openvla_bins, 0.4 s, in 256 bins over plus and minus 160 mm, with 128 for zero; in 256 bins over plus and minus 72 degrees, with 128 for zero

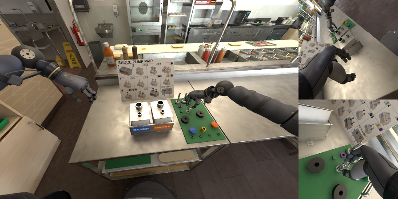R 274 38 656, 0 71 70, -66 -53 53, 21, tips 15 28 125, 24 65 126, 6 64 126, -10 40 66, -21 39 60. L -300 5 465, 0 72 70, -100 3 -3, 44, tips 15 -17 124, 23 -76 126, 6 -77 125, -10 -40 66, -21 -39 59. Base. Camera 563, 0 -71 -71

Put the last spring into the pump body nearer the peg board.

128 126 127 128 128 128 14 129 135 126 128 129 128 128 125 127 128 128 126 128 128 126 128 128 128 128 128 128 117 128 128 128 128 128 128 128 128 128 128 128 128 128 128 128 128 128 128
